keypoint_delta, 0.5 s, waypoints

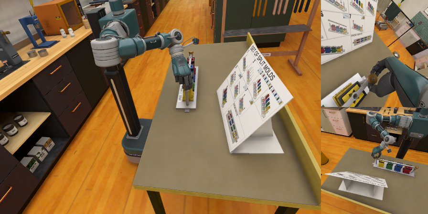R 54 494 759, 0 100 2, 21 2 -98, 24, tips 14 27 124, 24 66 125, 6 66 125, -10 43 56, -22 42 51. Base. Camera 1481, -9 62 78, 99 14 0

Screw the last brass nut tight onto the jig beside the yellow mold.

R502499503530501472467499519t505516496i499492498m500494498r501500500l501499501 B500499500
